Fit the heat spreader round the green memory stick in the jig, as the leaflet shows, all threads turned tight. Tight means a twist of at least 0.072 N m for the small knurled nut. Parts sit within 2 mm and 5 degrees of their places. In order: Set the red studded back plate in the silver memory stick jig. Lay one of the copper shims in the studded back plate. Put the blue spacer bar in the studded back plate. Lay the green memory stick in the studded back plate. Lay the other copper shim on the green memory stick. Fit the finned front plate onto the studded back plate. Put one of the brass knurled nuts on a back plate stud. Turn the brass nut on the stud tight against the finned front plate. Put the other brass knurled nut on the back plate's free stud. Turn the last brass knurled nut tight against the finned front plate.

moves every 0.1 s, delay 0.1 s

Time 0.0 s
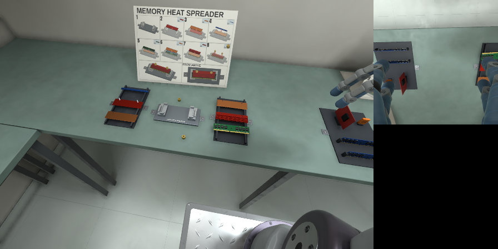C555 R603570312500600500401500517126t518426647i518574647m482574647r482426647e552466244

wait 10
R496501501t500504500i500496500m500496500r500504500
R492502503t500507500i500493500m500493500r500507500
R484504505t500510500i500490500m500490500r500510500
R476506508500501500500t500510500i500490500m500490500r500510500
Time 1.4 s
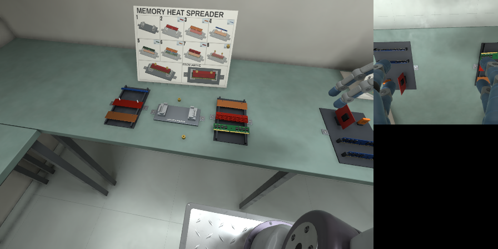C555 R601570313501600500401500517124t518430647i518570647m482570647r482430647e552466244

R467509511500503500500t500509500i500489500m500489500r500511500
R460511514500504500500t500507500i500489500m500489500r500511500
R452512516500505500500t500505500i500489500m500489500r500511500
R447514518500507501500t500505500i500489500m500489500r500511500
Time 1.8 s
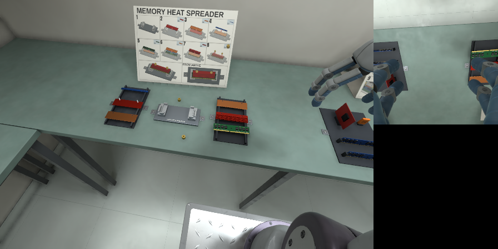C555 R587574318501600500402501520099t518442647i518557647m482557647r482443647e551466244

R444515519500509501500t500506499i500489498m500489498r500511498
R443516519500511501500t500507500i500489494m500489494r500511494
R443516519501512501500t500508500i500489490m500489490r500511490
R444515519501512501500t500509498i500490487m500490487r500510487
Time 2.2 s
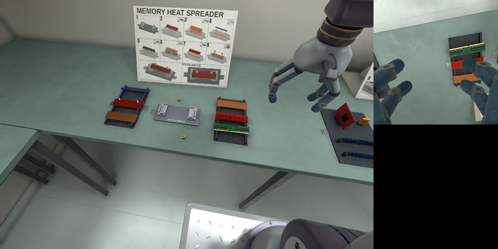C555 R563580326501600499406501533079t518449646i518543645m482543645r482457645e550466248

R444515519500513501500t500509495i500490489m500490489r500510489
R445516519500514501500t500509491i500496493m500496493r500504493
R445516519500515501500t500509488i500496497m500496497r500504497
R446516519501515501500t500510489i500497499m500497499r500503499
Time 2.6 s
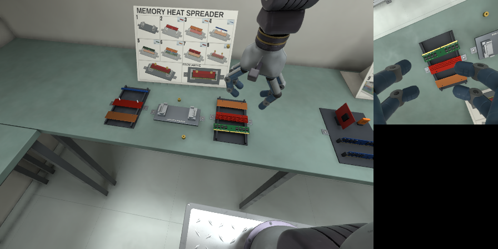C555 R539587334501600499414501551055t518460642i518531632m482531632r482469632e546468259

R446516519500515501500t500509494i500498499m500498499r500502499
R446516518500516501500t500504503i500491497m500491497r500509497
R447517519500516500500t500495504i500499500m500499500r500501500
R447516518501516500500t500497498
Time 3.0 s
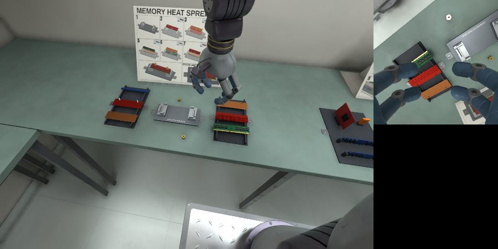C555 R515594342501600499428501569041t518471633i518528630m482528630r482472630e537472273

R447517519501517501500t500502494
R448517518501517501500t500505495
R449518518500517501500t500505498i500493497m500493497r500507497
R449517517500518501500t500498500i500501500m500501500r500499500
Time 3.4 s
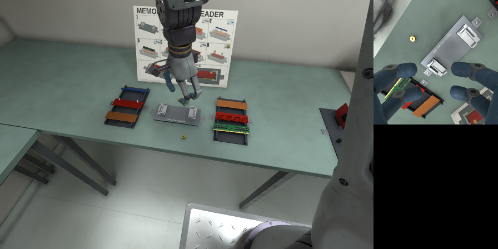C555 R492601350501600500447501585041t518470631i518527631m482527631r482473631e524479285

R449518518500518501500t500501500
R449518517501518501500
R450519517501518500500r500498501
R451520517500518500500
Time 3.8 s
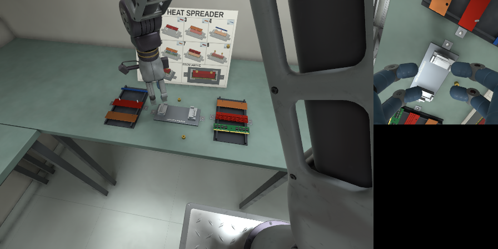C555 R467610358501600500476500597040t518472630i518528630m482528630r482472630e507493297

R452522517500518501500
R454522516501517501500
R459521513501515501500
R466520511500513501500
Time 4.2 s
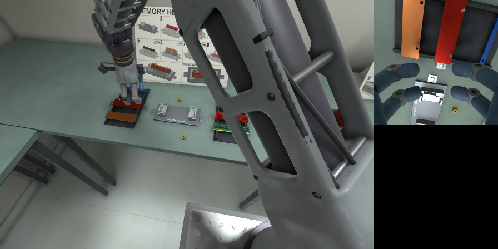C555 R448618365501600500499500600040t518472630i518528630m482528630r482472631e497505303

R474519509500510500500
R481518507501507500500
R489513504501504501500
R496509502500502501500
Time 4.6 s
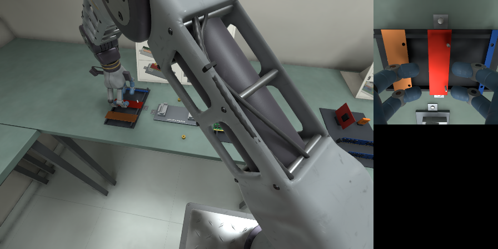C555 R436627369501600500515500599040t518472630i518528630m482528630r482472631e489517307

R499505500
hold
R500500500
hold
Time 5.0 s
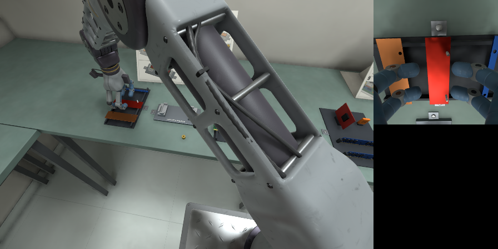C555 R435629369500600500517500599040t518472630i518528630m482528630r482472631e488519308

R501501500
R502504501
R503508502
R503511502
R502511502
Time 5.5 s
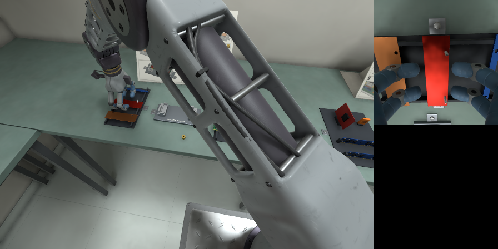C555 R436632370500600500517500599040t518472630i518528630m482528630r482472631e488520309

R501508501
R501504500
R500502500
hold
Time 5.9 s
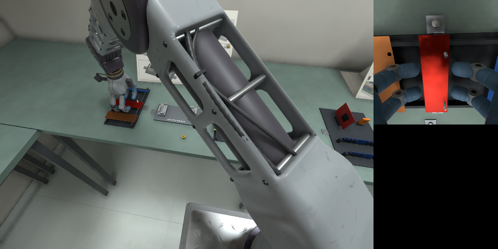C555 R436634370500600500517500599040t518472630i518528630m482528630r482472631e488521309

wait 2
Rt500504500i500497500m500497500r500504500
Rt500505500i500495500m500495500r500505500
Rt500505500r500505500
Ri500495500m500495500r500505500
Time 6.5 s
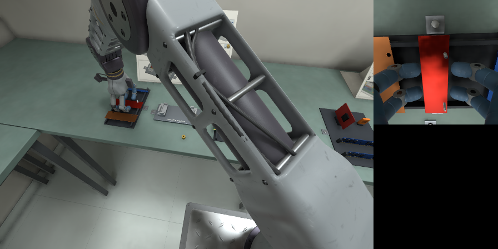C555 R436635370500600500517500599035t518475630i518526630m482526630r482474631e487522309

Rt500499500i500495500m500495500r500505500
Rt500497500i500499500m500499500r500501500
Rt500499499i500496498m500496498r500504498
Rt500501499i500496498m500496498r500506497
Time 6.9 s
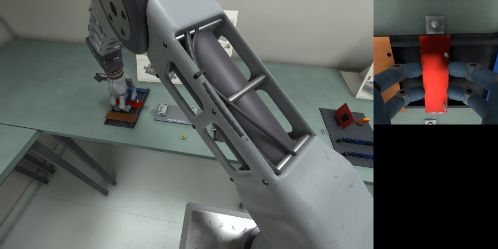C555 R436634370500600500517500599031t518475630i518523631m482523631r482477631e487522309

hold
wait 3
R500499500
R500495500
R504489499
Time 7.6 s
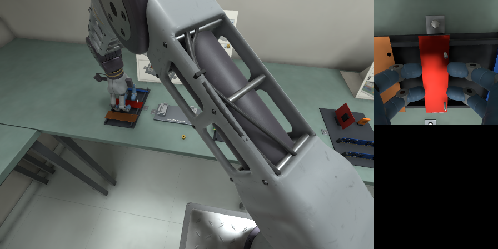C555 R436634370500600500517500599030t518476630i518522630m482522630r482477631e487522309

R511484498
R522482496
R534485494
R543488492
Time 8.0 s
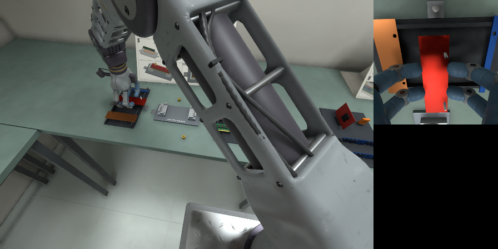C555 R443628369500600500517500599030t518476630i518522630m482522630r482477631e491515307

R549492490
R552494490
R552497490500500499500
R550499490
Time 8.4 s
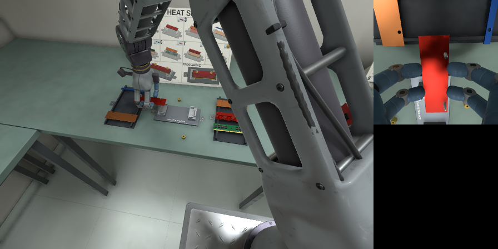C555 R465624365499600500517500599030t518476630i518522630m482522630r482477631e503502305

R547501490
R541503492
R532505494
R523507495
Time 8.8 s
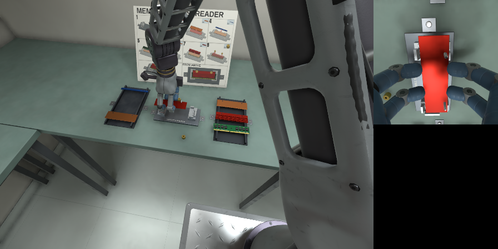C555 R484625361500600500517500599030t518476630i518522630m482522630r482477631e513495303

R513506497
R506504499
hold
R500501500
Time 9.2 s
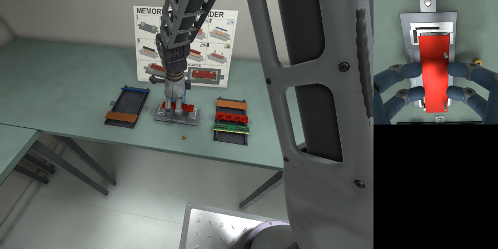C555 R489628360500600500516500599030t518476630i518522630m482522630r482477631e516494303

hold
hold
R499501500500501500500
R499502500
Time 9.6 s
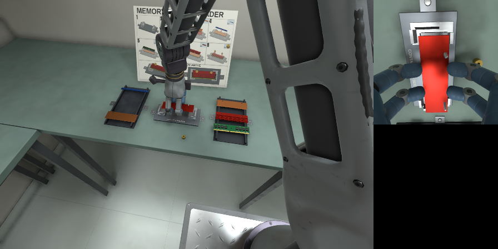C555 R489628360500600500517500599030t518476630i518522630m482522630r482477631e516495304

R499504500
R499506500
R500507500
R500507500
